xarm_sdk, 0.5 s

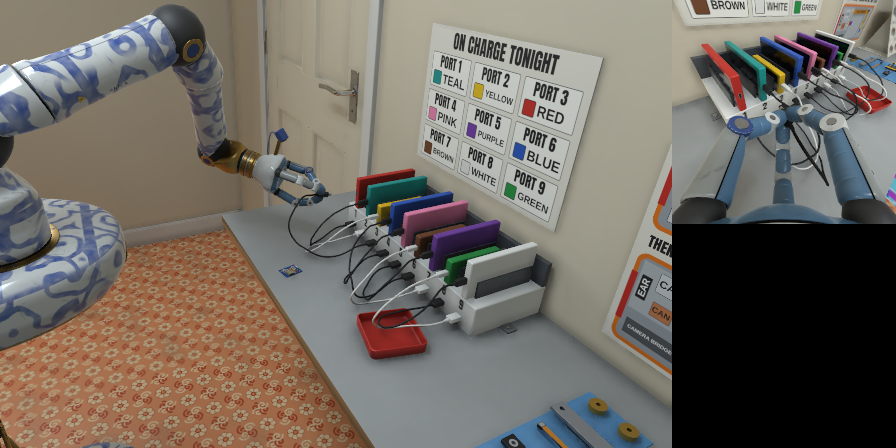R 638 112 908, 73 -63 -26, -68 -61 -41, 4, tips 0 -5 145, 11 4 146, -13 6 145. Base. Camera 198 -784 1367, 42 77 -47, 89 -46 4
arm.set_servo_cartesian([637.9, 112.4, 908.3, -122.8, -60.9, -101.6])
arm.set_gripper_position(24)
arm.move_thumb(0.0, -4.7, 145.1)
arm.move_index(10.6, 4.5, 145.6)
arm.move_middle(-12.7, 5.7, 145.4)
base.move(0.0, 0.0, 0.0)

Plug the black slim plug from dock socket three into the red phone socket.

arm.set_servo_cartesian([656.2, 125.0, 892.2, -119.1, -81.6, -99.2])
arm.set_gripper_position(0)
arm.move_thumb(0.0, -1.4, 143.4)
arm.move_index(-2.4, 0.5, 138.6)
arm.move_middle(0.0, 1.6, 139.5)
